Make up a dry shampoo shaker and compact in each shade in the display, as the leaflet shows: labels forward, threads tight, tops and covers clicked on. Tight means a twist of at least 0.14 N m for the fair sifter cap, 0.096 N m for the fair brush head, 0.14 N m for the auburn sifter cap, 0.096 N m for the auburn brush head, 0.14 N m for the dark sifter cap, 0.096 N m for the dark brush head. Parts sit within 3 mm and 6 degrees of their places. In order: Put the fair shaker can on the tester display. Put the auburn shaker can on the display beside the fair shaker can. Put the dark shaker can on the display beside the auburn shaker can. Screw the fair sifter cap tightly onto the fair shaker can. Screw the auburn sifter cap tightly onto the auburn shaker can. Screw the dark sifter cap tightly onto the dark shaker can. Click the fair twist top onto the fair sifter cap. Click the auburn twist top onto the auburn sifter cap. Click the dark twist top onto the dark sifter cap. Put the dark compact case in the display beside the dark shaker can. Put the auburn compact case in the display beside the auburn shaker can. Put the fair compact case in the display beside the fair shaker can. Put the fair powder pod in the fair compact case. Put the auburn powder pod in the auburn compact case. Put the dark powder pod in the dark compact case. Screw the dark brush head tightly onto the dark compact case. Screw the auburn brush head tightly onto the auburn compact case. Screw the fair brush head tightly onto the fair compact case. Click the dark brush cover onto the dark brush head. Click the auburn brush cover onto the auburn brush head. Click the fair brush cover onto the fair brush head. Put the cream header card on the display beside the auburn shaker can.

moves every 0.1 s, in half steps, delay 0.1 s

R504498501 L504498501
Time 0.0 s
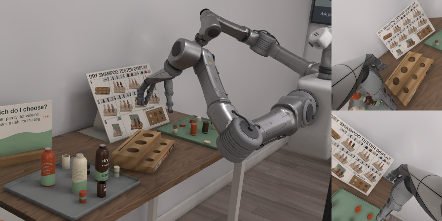C516 R532589749500600500421500562104t509490633i525612635m507613635r489613631e626556778 L503597620500600500579500438104t509510633i525388635m507387635r489387631e562596543

hold
L501498504
L498498508502502500500e492502507
L495498513502504498500e485504513
L493500521505504497500e480506518
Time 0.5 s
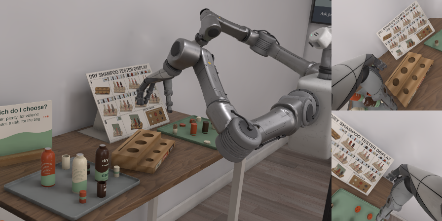C516 R532589749500600500421500562104t509490633i525612635m507613635r489613631e626556778 L502597621500600501578500438104t509510633i525388635m507387635r489387631e562596544

L492500529505506497500e477504520
L488500534505508497500e474502523
L487498540505510495500e469506528
L486496546507510495500e466504533
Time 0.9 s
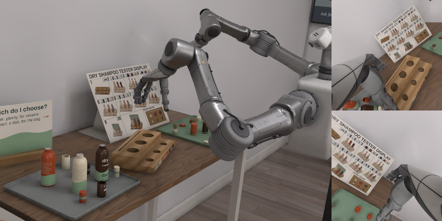C516 R532589749500600500421500562104t509490633i525612635m507613635r489613631e626556778 L499598628504600503575499434104t509510633i525388635m507387635r489387631e557597548

L484496552507510495500e463502537
L485492558507512497500e460502542
L486490564505514497500e457498548
L487484569505514497500e455490554
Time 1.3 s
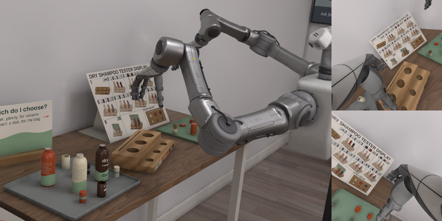C516 R532589749500600500421500562104t509490633i525612635m507613635r489613631e626557778 L496597639508599507569500428104t509510633i525388635m507387635r489387631e550597555

L488480571504514499500e457484554
L490474574504514501500e459478554
L492472574504514501500e461476555
Re497500497 L494466574502514500500e465468558
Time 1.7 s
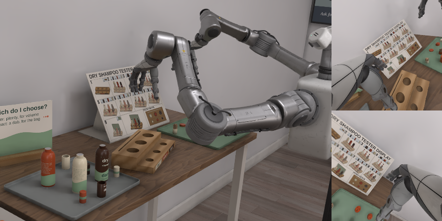C516 R532589749500600500421500562104t509490633i525612635m507613635r489613631e626556778 L493593654511599507561499421104t509510633i525388635m507387635r489387631e541593566

Re497502497 L497464571502512502500e467462556
L497460567499512504500e474456552
L500456564499510506500e479452549
L502454558498508508500e481452549
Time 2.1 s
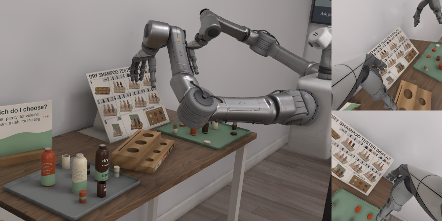C516 R532589750500600500421500562104t509490633i525612635m507613635r489613631e626556778 L491586669510599505554499416104t509510633i525388635m507387635r489387631e534584577

L503454552498508508500e486454544
L502454546499508506500e491450539
L503456540499506506500e494452536
L503456531498504508500e497456530
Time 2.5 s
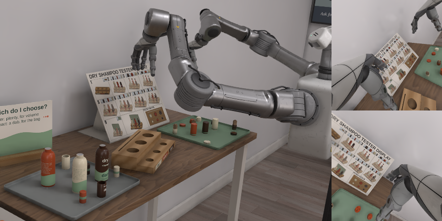C516 R532589750500600500421500562104t509490633i525612635m507613635r489613631e626556778 L490577679507600503549499413104t509510633i525388635m507387635r489387631e531573587

L505460526498502508500e498464528
L503464521498502508500e501466523
L504470517e502470517
L505474513499500504500e500478516
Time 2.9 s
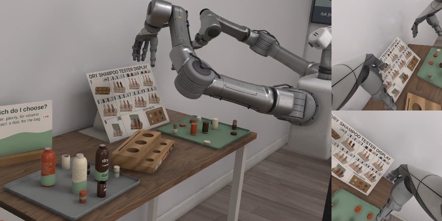C516 R532589749500600500421500562104t509490633i525612635m507613635r489613631e626556778 L490569684502600501547500412104t509510633i525388635m507387635r489387631e531565592

L504482509499500504500e499486514
L503488505e500490508
hold
hold
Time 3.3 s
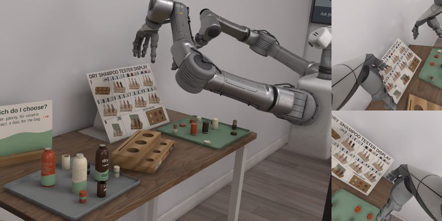C516 R532589750500600500421500562104t509490633i525612635m507613635r489613631e626556778 L490566686500600500547500412104t509510633i525388635m507387635r489387631e532560593

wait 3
L506496501
L508494500
hold
hold
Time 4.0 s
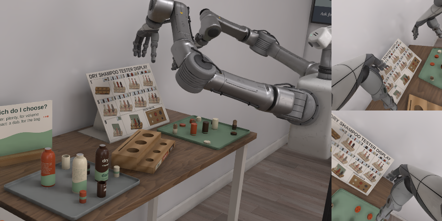C516 R532589749500600500421500562104t509490633i525612635m507613635r489613631e626556778 L490566686500600500547500412104t509510633i525388635m507387635r489387631e532560593

hold
hold
R503500497498500502500
R500500490491500504500
R500502484484502509500e501512506
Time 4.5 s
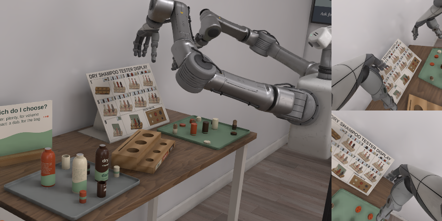C516 R532589749500600499421501562104t509490633i525612635m507613635r489613631e626556778 L491566686500600500547500412104t509510633i525388635m507387635r489387631e532560593

R497504475477504513500e506512511
R497504467468506515500e507516514
R497500456457508517500e510520519
R499496449447510517500e512526521
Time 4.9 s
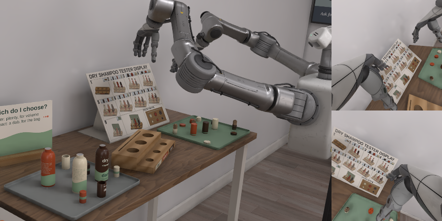C516 R530590742490598480423505564104t509490633i525612635m507613635r489613631e627558781 L491566686500600500547500412104t509510633i525388635m507387635r489387631e532560593

R500488443436512519500e519528527
R505478440426516518500e524536532
R510464437416518516500e526536532
R515450440407522512500e528538533 L504498501
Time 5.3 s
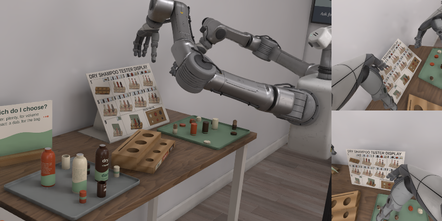C516 R529586728475577441428526564104t509490633i525612635m506613635r489613631e631563786 L491566686500600500547500412104t509510633i525388635m507387635r489387631e532560593

R520434449396526506500e535542536
R524418464385528501500e539544537
R528408484377530493500e545548539
R531402507370530485500e545552537
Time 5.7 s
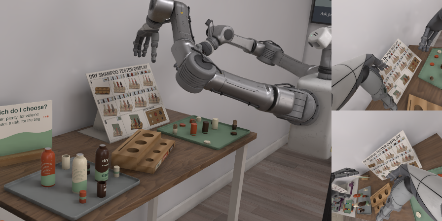C516 R532570717458517411438566542104t509490633i525612635m506613635r489613631e639569793 L491566686500600500547500412104t509510633i525388635m507387635r489387631e532560593

R531400536362530477500e549552536
R531406564355528472500e554554534
R531418593348526466500e555558531
R529438619342524463500e559560529
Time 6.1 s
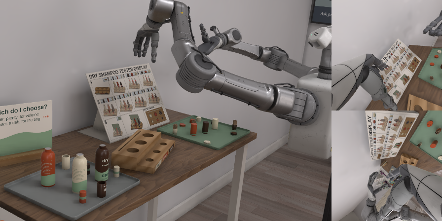C516 R537547727436448443455585473104t509490633i525612635m506613635r489613631e650577801 L491566686500600500547500412104t509510633i525388635m507387635r489387631e532560593

R530460642334524461500
R537482658332522463500
R546498654343518469500
R552508634366516476500e552560514
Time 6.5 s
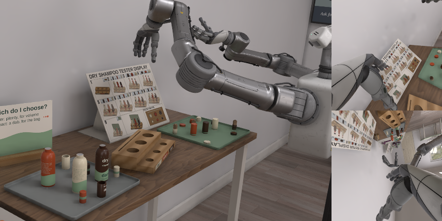C516 R542540760416451524462521410104t509490633i525612635m506613635r489613631e664585807 L491566686500600500547500412104t509510633i525388635m507387635r489387631e532560593

R554518608392516480500e543560508
R553534592411516476500e542552505
R559550587419518470500e554532506
R569572595422522464500e570508507
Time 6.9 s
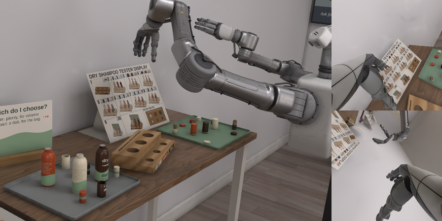C516 R552547784416498553451462422104t509490633i525612635m506613635r489613631e676594810 L491566686500600500547500412104t509510633i525388635m507387635r489387631e532560593

R587580614421532458500e597482507
R608584624422542454500e610460502
R628580616424548454500
R643578595428552457500
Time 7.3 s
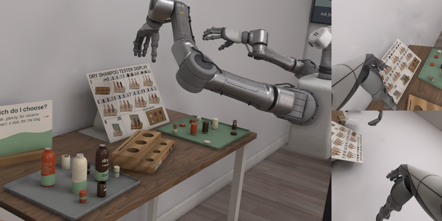C516 R571567808437553557423448464104t509490633i525612635m506613635r489613631e695592811 L491566686500600500547500412104t509510633i525388635m507387635r489387631e532560593

R650570570433554459500
R649558547439552462500
R639538527446548466500
R625510511454542469500e556448471
